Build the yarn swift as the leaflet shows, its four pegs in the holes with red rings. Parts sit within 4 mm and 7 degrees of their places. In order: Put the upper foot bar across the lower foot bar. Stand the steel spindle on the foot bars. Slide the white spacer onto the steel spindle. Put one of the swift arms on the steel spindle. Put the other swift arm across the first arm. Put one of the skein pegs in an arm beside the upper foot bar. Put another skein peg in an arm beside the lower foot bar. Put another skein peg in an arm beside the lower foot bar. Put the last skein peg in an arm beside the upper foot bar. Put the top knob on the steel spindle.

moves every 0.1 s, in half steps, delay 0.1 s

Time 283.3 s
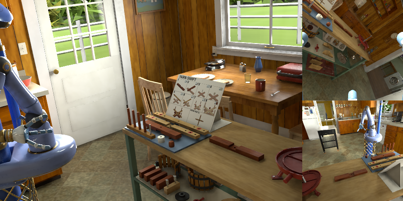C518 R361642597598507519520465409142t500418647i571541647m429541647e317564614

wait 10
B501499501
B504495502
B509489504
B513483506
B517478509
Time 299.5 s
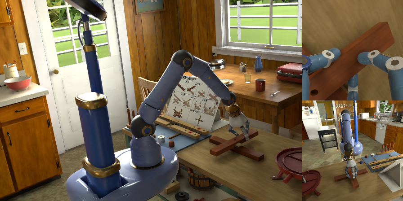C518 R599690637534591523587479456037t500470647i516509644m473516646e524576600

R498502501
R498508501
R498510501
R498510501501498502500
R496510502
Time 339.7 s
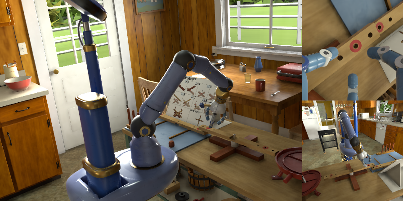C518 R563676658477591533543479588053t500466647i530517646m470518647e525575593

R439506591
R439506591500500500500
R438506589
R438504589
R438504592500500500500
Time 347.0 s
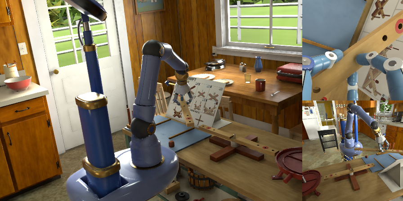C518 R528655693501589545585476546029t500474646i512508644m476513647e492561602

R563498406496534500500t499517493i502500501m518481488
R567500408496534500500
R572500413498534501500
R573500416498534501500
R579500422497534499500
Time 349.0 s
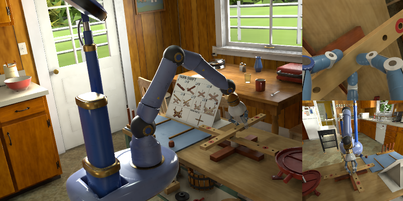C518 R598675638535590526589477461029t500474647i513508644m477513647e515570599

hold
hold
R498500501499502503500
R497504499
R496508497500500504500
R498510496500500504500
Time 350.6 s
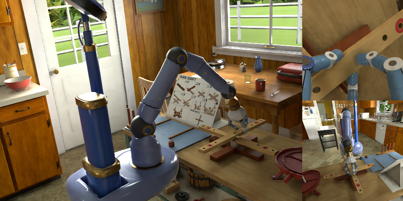C518 R597681637533591526589480459029t500474647i513508644m477513647e518572600

R497510499
R499510498
R500510500
R500508500
R499508498
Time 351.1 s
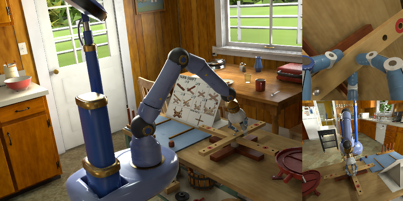C518 R597684637533591526589480459029t500474647i513508644m477514647e520573600

R498508496498502501500
R498506496
R499502498
hold
hold
hold
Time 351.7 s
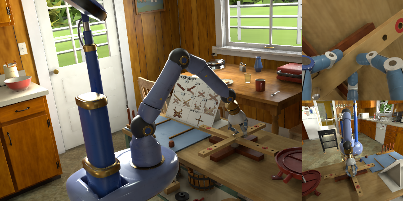C518 R597686637533591525589480458029t500474647i513508643m477514647e520574601

R500500500500500500500t499509496i501500500m510491495
Rt500499500i499500500m501500500
Ri501501500m499500500
Rt500499500i502501500m498500500
Rt500498500m498500500
Rt500498500i503502501m498500500
Rt500494500i511506502m494502500
Ri512507503m496502500
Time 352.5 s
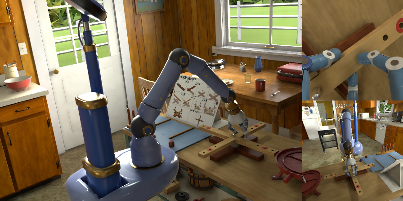C518 R597686637533591525589480458036t500470647i515509644m474515647e521574601

Rt500498500i510506502m498501500
Ri506503502
Ri503502501
hold
hold
R500482500t500497500i503502500m498501500
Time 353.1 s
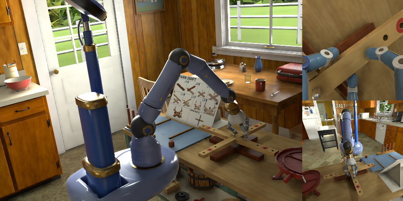C518 R597686637533591525589480458050t500467647i528516647m471517647e521574601

R496464502
R479448511t500498500
R458444522499498503500t500504500i497498500m504498500
R434456533t500506500i495497500m505497500
R415474540497498504500t500506500m505497500
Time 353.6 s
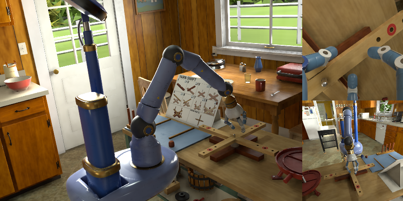C518 R594678638533591525589480459055t500465647i530518647m469518647e513569601

R407484542496496505500t500506500i495497500m505497500
R406486545497496506500t500501499i499499499m502499499
R406486545498496505500t500508497i491494496m510495496
R403486544497496504500t500502500i498498500m503499500
R403488544496496505500t500505499i494496498m507496498
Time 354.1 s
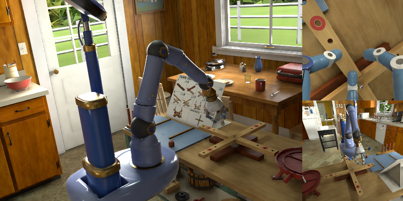C518 R568671650529593524591482462037t500473646i523513646m477513646e496562602

R406488545497496506500t500511496i486492494m514492494
R406486545497496506500t500499501i501501501m498501501
R403486544497496504500
R404488546497496504500
R406488545497496506500
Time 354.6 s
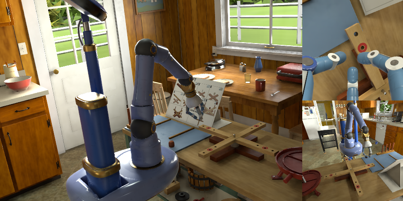C518 R542668662525594522593483466026t500478646i518510645m483510645e484559599

R406486545497496506500
R404486546497496504500
R406488545497496504500
R405488543497496506500
R405486543497496506500
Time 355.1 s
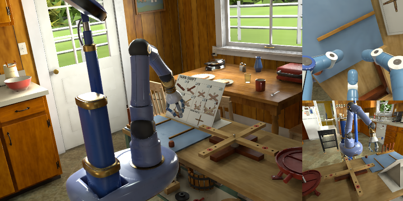C518 R517664673522596520594485470033t500475647i521512646m479513647e478559599

R406486545497496504500
R404488546497496504500
R403488544498496505500
R405488543498496505500
R407488542496494505500
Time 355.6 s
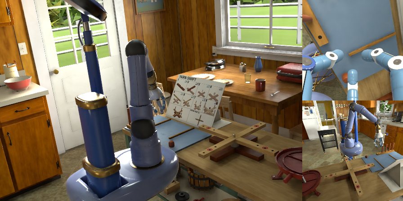C518 R491661685517597518596488473033t500475647i521512646m479513647e474560603

R411492542
R422498537497496504500
R446510526
R472518515
R488514507
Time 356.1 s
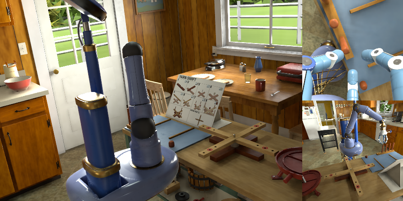C518 R469660694514598515597489477033t500475647i521512646m479513647e469563613

hold
hold
hold
hold
R502510499
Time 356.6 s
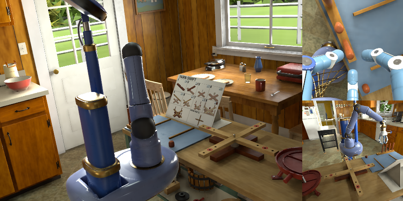C518 R468662695514598516597490477033t500475647i521512646m479513647e469563614

R501522497t500503500i498499500m502499500
R501534497t500505500i496498500m504497500
R502540499t500505500
R500534500t500505500i496498500m504497500
R500524500t500505500i496498500m504498500
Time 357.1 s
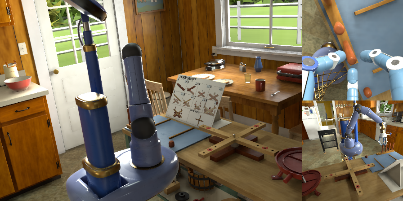C518 R468668695514598516597490477026t500479647i518511646m481511647e468565617

R502512499t500505500i496498500m505498500
R502504499t500505500i496497500m505498500
Rt500505500i496497500m505497500
Rt500505500i496497500m505497500
R500500500t500505498i494497497m506496497
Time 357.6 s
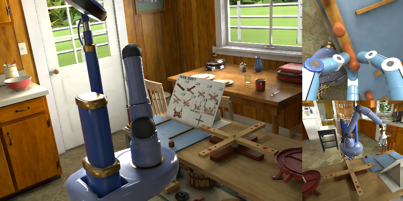C518 R468672695514598516597490477014t500486647i514508647m487508647e468565618

Rt500512493i484491490m516491490
Rt500518488i476487483m523486482
Rt500517490i479488485m521488485
R500490500t500518489i476486483m523486483
R500472500t500519489i476486482m524486482
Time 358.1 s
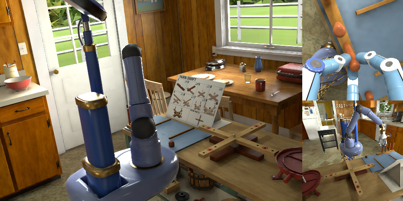C518 R468672695514598516597490477010t500488646i512507646m489507646e468566618

R507450496i475486482
R523428492
R546426485498502501500
R573438480498506501500
R592458474500508500500
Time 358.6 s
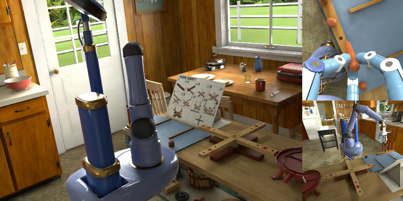C518 R473658693514598516597490477010t500488646i512507646m489507646e471562610

R600472472500508500500
R604482470500506500500
R607492471500506500500
R609498470499508498500
R606500469499508498500
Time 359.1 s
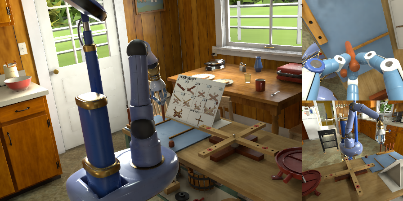C518 R500651686514598515595491471009t500488646i512507646m489507646e476559603

R606498469499508498500
R607498471500508500500
R607500471500508500500
R607500471499508498500
R606500469499506498500
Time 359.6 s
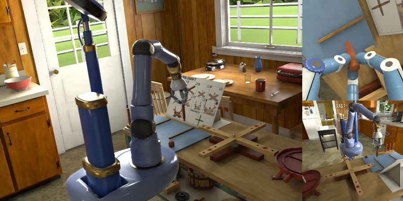C518 R529651679515598514593491464009t500488646i512507646m489507646e483560604

R606500469499506498500
R606498469501508497500
R607498471501508497500
R605500472502508499500
R606500469500506500500
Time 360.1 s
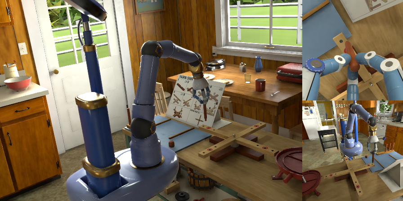C518 R557651671516598512590491458009t500488646i512507646m489507646e492564609

R606500469499506498500
R605500472501508497500
R605500472501508497500
R606500469501506497500
R604500470499506498500
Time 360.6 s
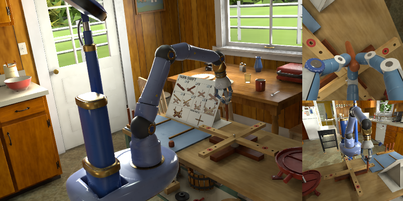C518 R586651663516598511587491452009t500488646i512507646m489507646e508572614

R605500472499508498500
R603502473502508499500
R597506474502506499500
R575512479501504497500
R546522489
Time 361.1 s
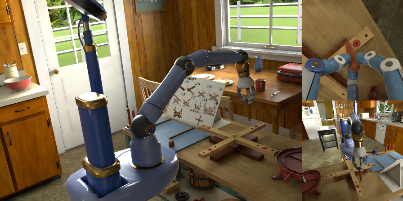C518 R614651655517598510584492446009t500488646i512507646m489507646e529588617

R520520496501502497500
R508510498
hold
hold
hold
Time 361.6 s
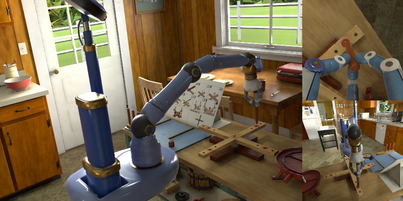C518 R620655653518598510583491445009t500488646i512507646m489507646e534594617

hold
R499502498498500501500
R499504498497500504500
R499504498497500504500
R499506498497500504500
R499506498497500504500
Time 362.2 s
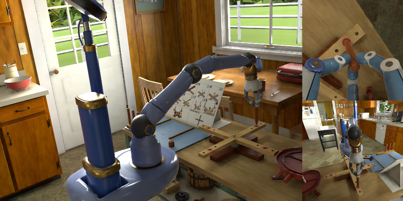C518 R620656653516598509583491445009t500488646i512507646m489507646e535596617

R502508499
R502508499
R500510500
R498510501
R500510500
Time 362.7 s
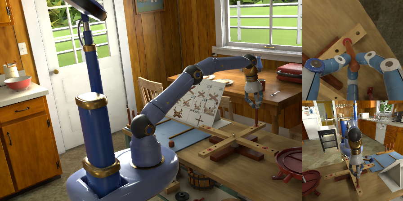C518 R620658653515599508583492445009t500488646i512507646m489507646e536598617

R500510500
R499512498
R500510500
R500506500
hold
